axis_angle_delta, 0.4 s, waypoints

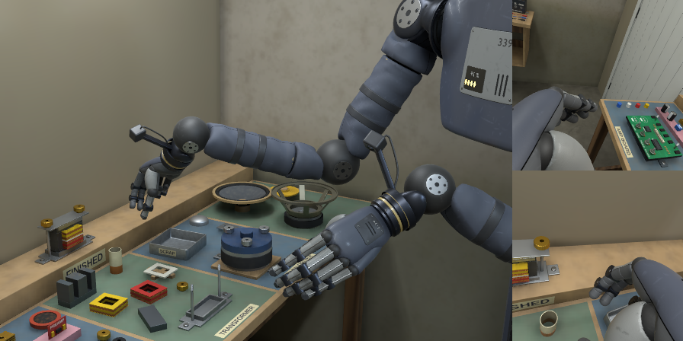R 579 -495 141, 34 -1 -94, -5 -100 0, 45, tips 15 16 124, 24 77 125, 6 77 125, -10 40 67, -22 39 60. L 529 58 243, 53 -60 -60, -78 -62 -7, 96, tips 15 12 123, 21 -106 124, 4 -106 125, -13 -107 122, -28 -104 102. Camera 1009 851 678, -44 -84 -31, -89 46 1

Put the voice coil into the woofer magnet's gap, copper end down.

right position: 5.5 -1.1 -3.7; rotation: 0.06 0.57 -0.82 10.2; gripper: 4.6; thumb: 0.0 -0.1 0.0; index: 0.0 0.0 0.0; middle: 0.0 0.0 0.0; ring: 0.0 0.0 -0.1; little: 0.0 0.0 0.0
left position: 0.0 0.0 0.0
